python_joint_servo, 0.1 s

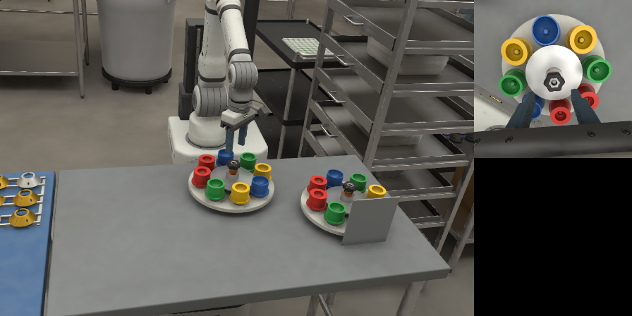R joints -4 -5 129 0 56 141, 390 20 166, 1 0 -100, 67 -74 0, 54. Torso joints 470. Base. Camera 1642 -316 912, -82 23 -52, 21 97 10
arm.servo_j([-0.062, -0.094, 2.248, -0.002, 0.982, 2.466])
arm.gripper.move(0.054)
torso.move(0.470)
base.move(0.000, 0.000, 0.000)

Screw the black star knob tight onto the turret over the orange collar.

arm.servo_j([-0.062, -0.162, 2.205, -0.002, 1.096, 2.465])
